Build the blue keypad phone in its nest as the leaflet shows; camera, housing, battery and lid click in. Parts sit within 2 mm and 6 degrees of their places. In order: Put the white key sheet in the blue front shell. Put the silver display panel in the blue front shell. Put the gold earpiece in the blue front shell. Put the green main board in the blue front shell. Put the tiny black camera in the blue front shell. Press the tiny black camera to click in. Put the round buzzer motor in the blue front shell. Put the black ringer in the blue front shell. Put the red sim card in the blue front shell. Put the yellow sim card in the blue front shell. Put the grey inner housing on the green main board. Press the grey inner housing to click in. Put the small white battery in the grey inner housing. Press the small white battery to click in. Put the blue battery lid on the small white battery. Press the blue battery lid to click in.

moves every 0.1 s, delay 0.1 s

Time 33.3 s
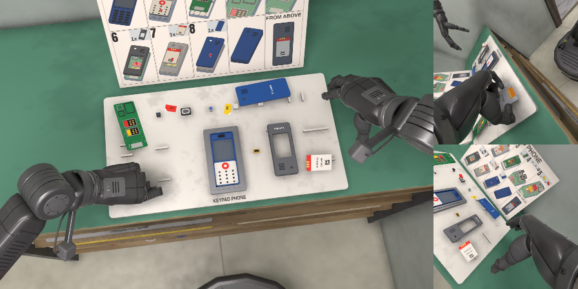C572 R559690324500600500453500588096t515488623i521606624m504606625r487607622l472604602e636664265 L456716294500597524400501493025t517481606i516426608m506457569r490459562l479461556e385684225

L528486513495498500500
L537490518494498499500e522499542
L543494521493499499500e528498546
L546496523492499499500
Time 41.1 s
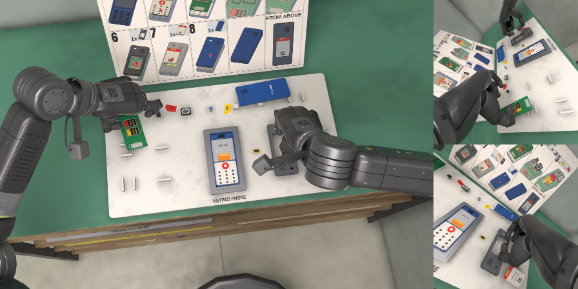C572 R528710319493600499484500599006t517530606i519559607m506543574r490540566l479539559e613669284 L457701326501600500408501461030t516484607i516422608m506457574r490460566l478461559e402677254

R485510496500505501500m500500501
R487509496500504501500t500503499i500499499
R488508497500504501500t500502500i500501500
R492506498i500501500
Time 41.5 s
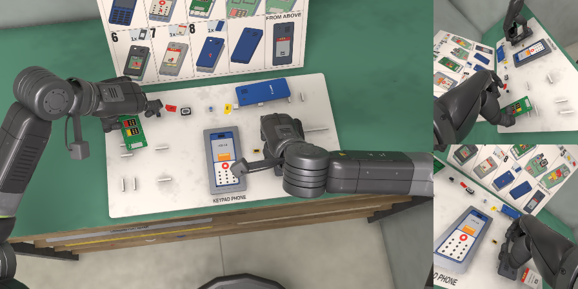C572 R522714318492600500491499600005t517532606i518560607m506544575r490540566l479539559e607671288 L457701326500600500408501461030t516484607i516422608m506457574r490460566l478461559e402677254

R496504499
R499503499
R500502499
R500501499
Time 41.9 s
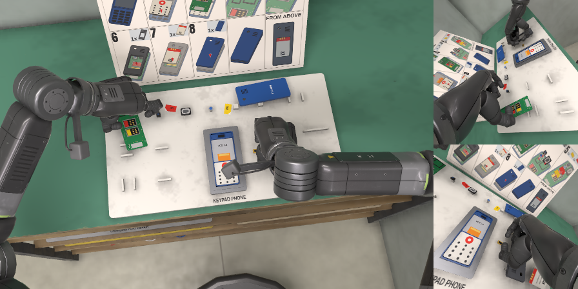C572 R520716317491600500493499600005t517533607i518561608m506543575r490540566l479539559e606672288 L457701326500600500408501461030t516484607i516422608m506457574r490460566l478461559e402677254

hold
hold
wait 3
R501499499 L502499499
R502499499
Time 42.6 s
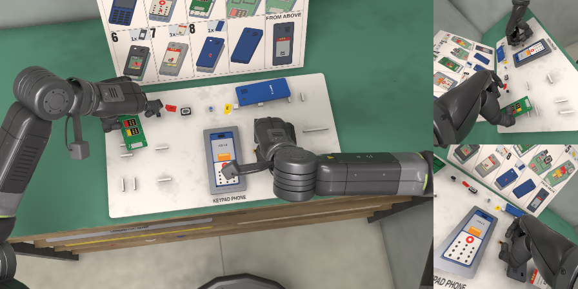C572 R520717317491600500493499600005t517533607i518561608m506543575r490540566l479539559e606673288 L457701326500600500408501461030t516484607i516422608m506457574r490460566l478461559e402677254

hold
hold
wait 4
R500502499
R500504499
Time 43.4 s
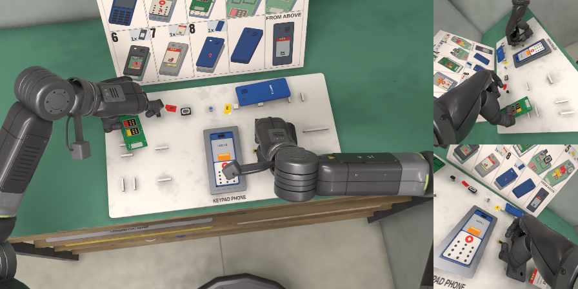C572 R520717317491600500493499600005t517533607i518561608m506543575r490540566l479539559e606673288 L457701326500600500408501461030t516484607i516422608m506457574r490460566l478461559e402677254

R500506499
R500506499
R500506499
R501504499
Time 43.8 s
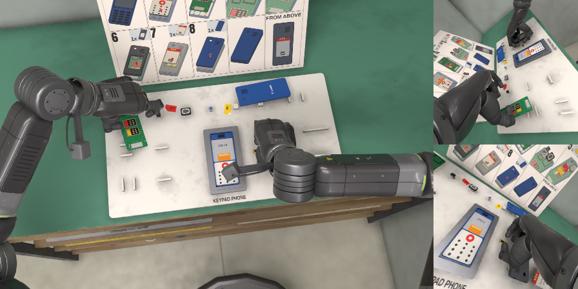C572 R520720317491600500493499600005t517533607i518561608m506543575r490540566l479539559e606674288 L457701326500600500408501461030t516484607i516422608m506457574r490460566l478461559e402677254

R501501499
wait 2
R500499499
R500500499
R500502499
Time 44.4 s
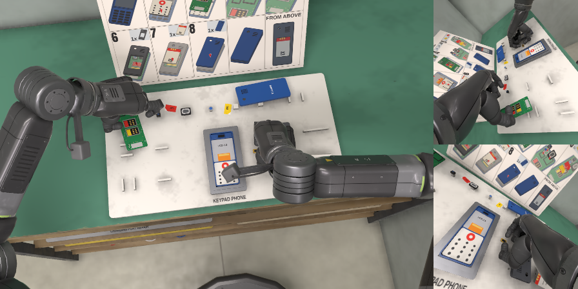C572 R520721317491600500492499600005t517533607i518561608m506543575r490540566l479539559e606675288 L457701326500600500408501461030t516484607i516422608m506457574r490460566l478461559e402677254

hold
R501501499
hold
hold
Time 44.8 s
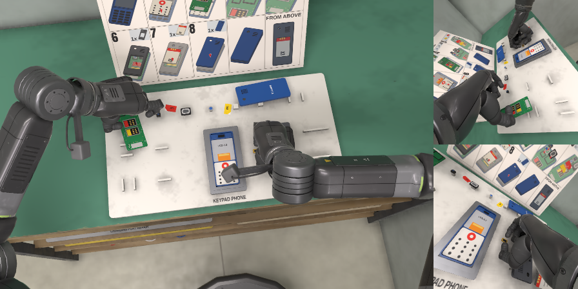C572 R520721317491600500492499600004t517533606i518561608m506543575r490540566l479539559e606675288 L457701326500600500408501461030t516484607i516422608m506457574r490460566l478461559e402677254

hold
hold
R501499500498500500500
R500499500496500500500
R500499500
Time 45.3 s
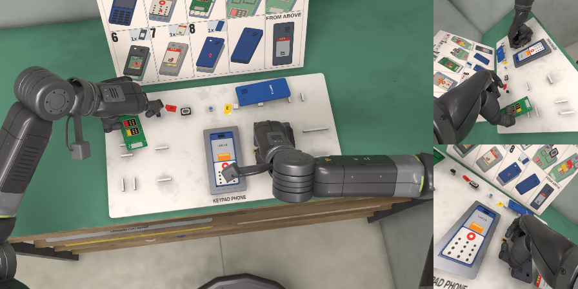C572 R520721317491600497493502600004t517533607i518561608m506543575r490540566l479539559e606675288 L457701326500600500408501461030t516484607i516422608m506457574r490460566l478461559e402677254

hold
hold
R501500499502500500500
R501500498504500500500
hold
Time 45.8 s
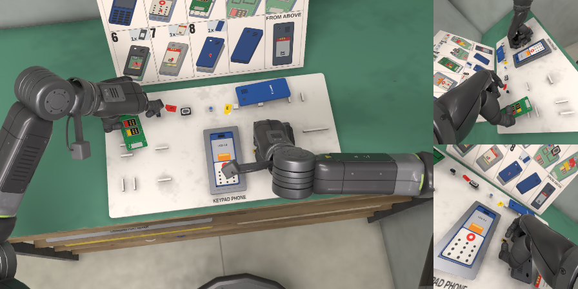C572 R520721317491600498492501600004t517533606i518561608m506543575r490540566l479539559e606675288 L457701326500600500408501461030t516484607i516422608m506457574r490460566l478461559e402677254

hold
hold
Rt500504500i500495500
hold
hold
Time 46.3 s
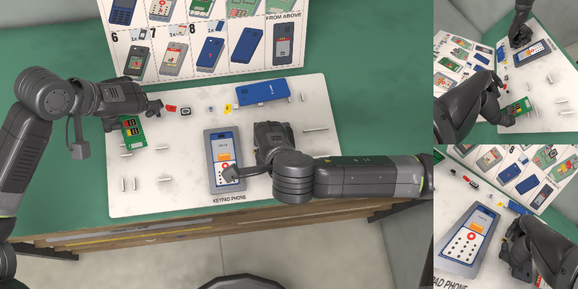C572 R520721317491600500493500600001t517535606i518559608m506543574r490540566l479539559e606675288 L457701326500600500408501461030t516484607i516422608m506457574r490460566l478461559e402677254

Ri501495500
R500500499t500501500
Rt500498499i500499499m500500499
Rt500501498i500498498m500500497r500501498l500500498
